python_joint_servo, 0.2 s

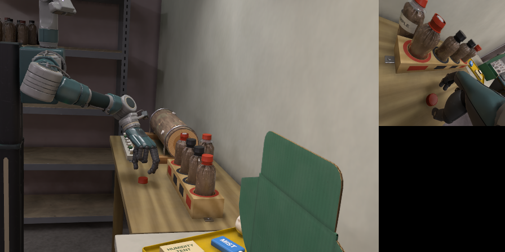R joints 94 91 -115 127 -142 78 -86, 401 -418 53, -5 -7 -100, 68 -74 2, 53, tips 15 13 124, 24 83 125, 7 80 125, -10 40 66, -21 39 59. Torso joints 735. Base. Camera 201 -1799 489, 24 95 -20, 97 -23 7
arm.servo_j([1.634, 1.583, -2.000, 2.209, -2.485, 1.358, -1.504])
arm.gripper.move(0.053)
arm.move_thumb(0.015, 0.013, 0.124)
arm.move_index(0.024, 0.083, 0.125)
arm.move_middle(0.007, 0.080, 0.125)
arm.move_ring(-0.010, 0.040, 0.066)
arm.move_little(-0.021, 0.039, 0.059)
torso.move(0.735)
base.move(0.000, 0.000, 0.000)

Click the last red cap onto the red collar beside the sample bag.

arm.servo_j([1.621, 1.614, -2.004, 2.206, -2.492, 1.290, -1.469])
arm.move_index(0.024, 0.081, 0.126)
arm.move_middle(0.006, 0.081, 0.125)
arm.move_little(-0.021, 0.039, 0.060)
